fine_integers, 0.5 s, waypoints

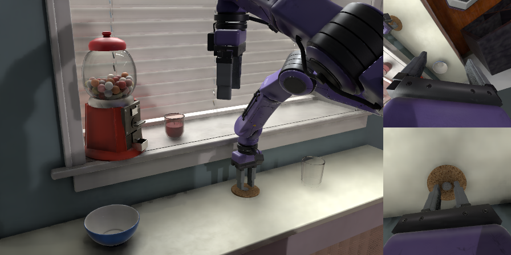R 501 -485 675, 0 0 -100, 71 71 0, 34. L 493 -87 1102, 0 0 -100, 0 100 0, 94. Camera 346 671 1273, 28 -91 -32, -96 -29 0
50124,-48532,67519,-11972,-29003,-7,3387,49276,-8735,110168,21,-31410,-9,9400

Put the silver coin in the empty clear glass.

50129,-48528,66468,-11966,-29033,1,3387,49272,-8722,110170,22,-31410,-6,9400
